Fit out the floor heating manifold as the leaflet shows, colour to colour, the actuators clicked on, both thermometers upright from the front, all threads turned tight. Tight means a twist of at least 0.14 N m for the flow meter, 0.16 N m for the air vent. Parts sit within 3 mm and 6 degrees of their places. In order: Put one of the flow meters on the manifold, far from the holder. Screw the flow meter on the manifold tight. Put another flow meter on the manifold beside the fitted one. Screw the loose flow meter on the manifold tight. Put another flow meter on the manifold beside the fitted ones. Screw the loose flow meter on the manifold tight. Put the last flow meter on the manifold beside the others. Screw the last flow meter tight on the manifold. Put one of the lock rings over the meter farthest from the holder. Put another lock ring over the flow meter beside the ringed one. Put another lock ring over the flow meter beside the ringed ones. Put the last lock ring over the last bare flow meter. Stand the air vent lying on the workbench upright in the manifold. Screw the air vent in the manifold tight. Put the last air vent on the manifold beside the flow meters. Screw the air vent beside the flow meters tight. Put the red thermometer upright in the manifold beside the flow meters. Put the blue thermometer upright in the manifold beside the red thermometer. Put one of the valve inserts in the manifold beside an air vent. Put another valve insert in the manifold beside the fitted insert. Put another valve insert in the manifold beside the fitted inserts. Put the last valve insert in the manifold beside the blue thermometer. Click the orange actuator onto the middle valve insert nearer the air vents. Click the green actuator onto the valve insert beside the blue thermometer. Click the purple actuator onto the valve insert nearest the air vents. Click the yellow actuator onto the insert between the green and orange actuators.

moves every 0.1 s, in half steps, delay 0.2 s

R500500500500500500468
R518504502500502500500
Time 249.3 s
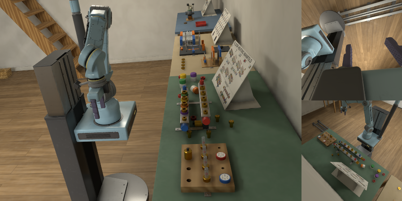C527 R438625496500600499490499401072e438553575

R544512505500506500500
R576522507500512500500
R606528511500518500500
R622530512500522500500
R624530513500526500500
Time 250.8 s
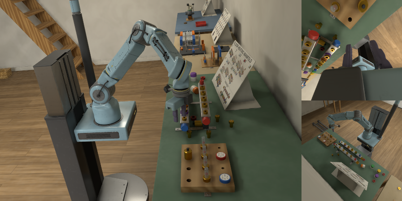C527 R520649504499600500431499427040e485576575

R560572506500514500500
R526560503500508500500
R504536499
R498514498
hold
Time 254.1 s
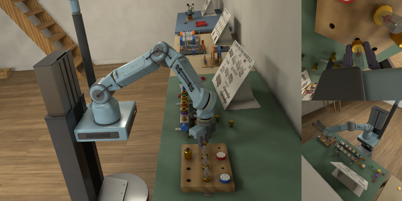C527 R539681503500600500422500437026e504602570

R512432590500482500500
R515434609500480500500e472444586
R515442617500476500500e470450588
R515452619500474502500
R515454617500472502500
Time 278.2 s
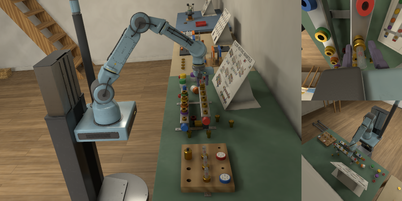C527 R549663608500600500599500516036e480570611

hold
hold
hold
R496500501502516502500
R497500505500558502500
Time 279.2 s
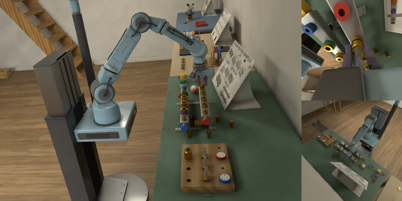C527 R550663610501600500592500461026e480572617

R509502506500618502500
R510502502500616502500
R510502500500618502500
R511502498500620502500e514538550
R509502494500618502500e514542550
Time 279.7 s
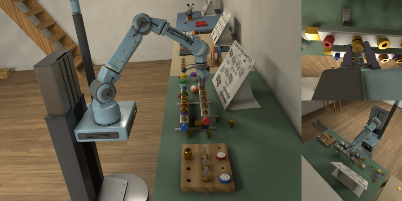C527 R553663612501600500508500400026e481577629

R508502491500616502500e516542544
R506502491500616502500e516542542
R504502489500618502500e516544540
R502502488500616502500e515546538
R498502487500618502500e515550536
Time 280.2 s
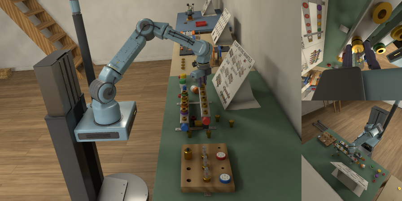C527 R556663610501600500414501449026e485587642

R496502487500618502500e513552535
R496502489500604502500e513548529
R497502495500562502500
hold
R500502500500502500500
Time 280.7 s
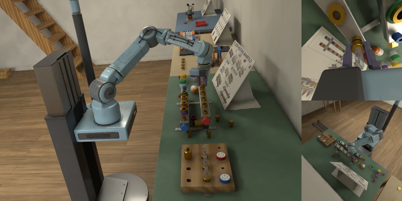C527 R556663607500600500414500552026e489600651

hold
hold
R500502500500500500510
hold
hold
hold
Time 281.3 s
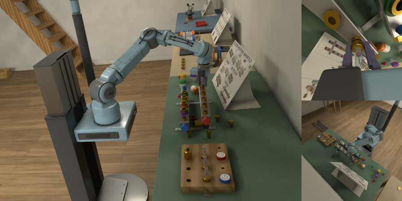C527 R556663606500600500419500559030e489601652

R500500502500496500500
R504500501500478500500
R507498504500456500500
R509498508500426500500
R504500513502402500500
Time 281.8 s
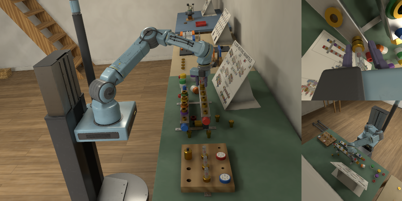C527 R556663607500600500413500550036e489601651

R501498515502394500500e489460471
R499498516500394500500
R495500515500394500500
R491500513500392500500
R488498510500392500500
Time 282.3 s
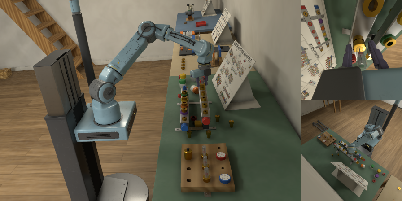C527 R557663610500600500409500459036e486590643

R486498509500392500500e484466466
R485500505500392500500e486468467
R485500503502392500500e487470463
R484498499502392500500
R484500497500392498500
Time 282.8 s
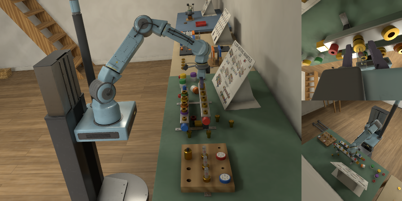C527 R553663613500600500489500401036e483580633

R487500493500394498500
R487500491502394500500
R490500488502394500500e496484460
R491500486500392498500e497486463
R495500485500392498500e498488459
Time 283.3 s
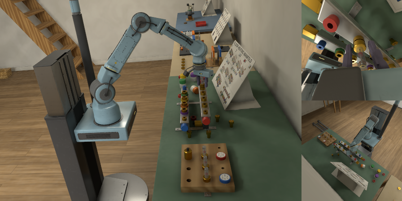C527 R550663611500600500580500440036e480573621

R499498485502400500500e502492460
R502500490502432500500
R505500497500468500464
R504500499500490500500
hold
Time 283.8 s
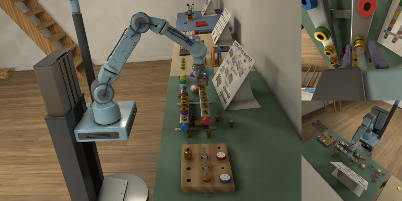C527 R549663608500600500598500518036e480570611

hold
hold
R496500499
R496500501500512500500
R497500505500552500500
